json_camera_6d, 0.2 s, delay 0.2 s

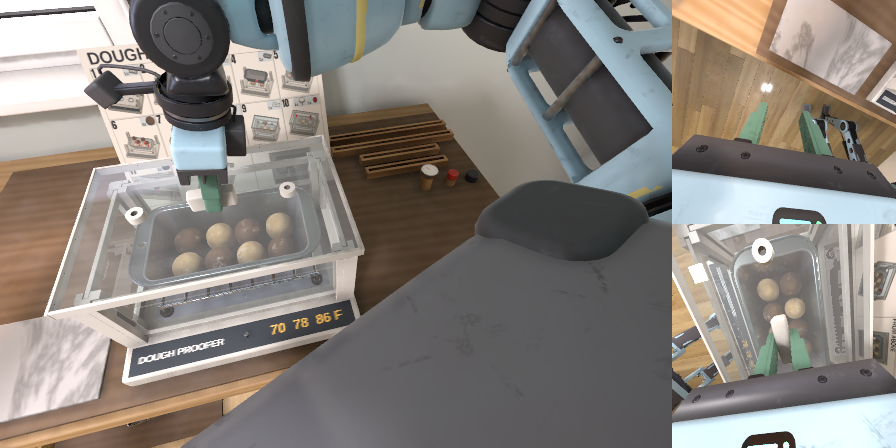R -163 -37 406, -18 63 76, -24 -77 59, 18. L -523 216 202, -3 54 84, 90 -35 26, 45. Base. Head -36 52. Camera 506, 0 -61 -79
{"right": {"position": [-0.163, -0.037, 0.406], "rotation": [-0.955, 0.073, -0.288, -0.237, -0.773, 0.588], "gripper": 0.018}, "left": {"position": [-0.523, 0.216, 0.202], "rotation": [-0.434, -0.764, 0.478, 0.900, -0.347, 0.262], "gripper": 0.045}, "base": [0.000, 0.000, 0.000], "head": [-0.622, 0.912]}

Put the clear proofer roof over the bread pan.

{"right": {"position": [-0.162, -0.036, 0.410], "rotation": [-0.954, 0.072, -0.290, -0.237, -0.773, 0.588], "gripper": 0.000}, "left": {"position": [-0.523, 0.217, 0.202], "rotation": [-0.434, -0.763, 0.479, 0.900, -0.347, 0.262], "gripper": 0.045}, "base": [0.000, 0.000, 0.000], "head": [-0.620, 0.912]}
